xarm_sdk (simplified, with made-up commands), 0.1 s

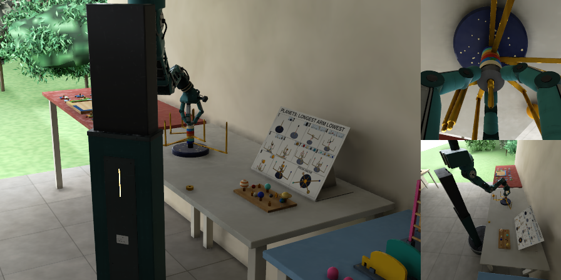R 598 33 150, 0 0 -100, -64 77 0, 28, tips 0 -23 151, 19 11 150, -19 11 150. Base. Camera -1693 -825 769, 91 30 -28, 32 -95 0
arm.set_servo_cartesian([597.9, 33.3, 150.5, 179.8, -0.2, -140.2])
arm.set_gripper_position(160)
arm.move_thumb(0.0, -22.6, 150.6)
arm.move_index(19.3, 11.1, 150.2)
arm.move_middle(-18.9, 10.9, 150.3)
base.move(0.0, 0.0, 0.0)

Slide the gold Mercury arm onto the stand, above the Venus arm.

arm.set_servo_cartesian([597.0, 33.0, 142.4, 179.9, -0.1, -140.3])
arm.set_gripper_position(76)
arm.move_thumb(0.0, 6.2, 134.0)
arm.move_index(-15.2, -8.6, 125.3)
arm.move_middle(15.7, -8.9, 125.2)
